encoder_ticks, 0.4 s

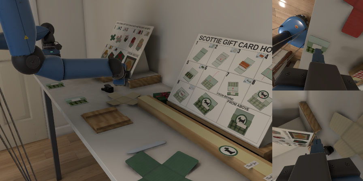R joints 16 -1 84 55 -46 20, 578 -225 81, 78 39 -50, -44 -23 -87, 0. L joints 3 10 88 8 -104 76, 477 202 73, -10 -15 -98, 97 -22 -6, 0. Torso joints 812. Base. Camera -313 -957 452, 75 56 -35, 60 -80 -1
2234,2032,3001,2675,1527,2271,0,2078,2162,3049,2144,867,2917,0,812,0,0,2048

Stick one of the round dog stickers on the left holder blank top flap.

2068,2111,2904,2692,1562,2267,0,2051,2142,3083,2099,885,3347,0,812,0,0,2048
